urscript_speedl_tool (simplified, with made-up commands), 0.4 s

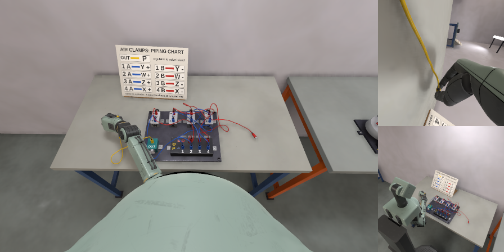R -404 767 568, -9 50 86, -100 -3 -9, 0, tips 20 43 148, 21 71 151, 8 53 77, -13 50 69. Base. Head 0 56. Camera 811, 0 83 56, 100 0 0

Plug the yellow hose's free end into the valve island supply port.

speedl(in_tool([-0.007, 0.000, -0.005, 0.00, 0.00, 0.00]), a=5)
rq_move(255)
set_thumb([0.000, 0.000, 0.000])
set_index([0.000, 0.000, 0.000])
set_middle([0.000, 0.003, -0.003])
set_ring([0.000, 0.004, -0.003])
set_base([0.000, 0.000, 0.000])
set_head([0.00, 0.00])
